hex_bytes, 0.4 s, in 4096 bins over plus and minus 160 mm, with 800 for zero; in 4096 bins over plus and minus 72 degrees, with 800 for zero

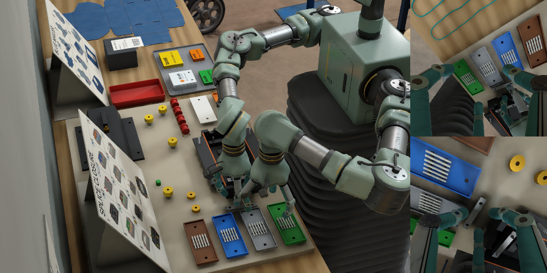R 52 1217 1263, 2 100 -7, -15 7 99, 39, tips 0 -28 147, 24 14 147, -24 13 147. L 131 1121 1131, 0 100 0, -97 0 -26, 90, tips 0 53 147, 46 -26 146, -46 -26 146. Base. Camera 1291, -2 62 78, 100 2 0

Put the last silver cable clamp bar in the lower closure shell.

8237FE9D880B8047F2C218008337FB7C57E27FD83F7E67FE8008008008008008005D3800800800800800800800800800800800800
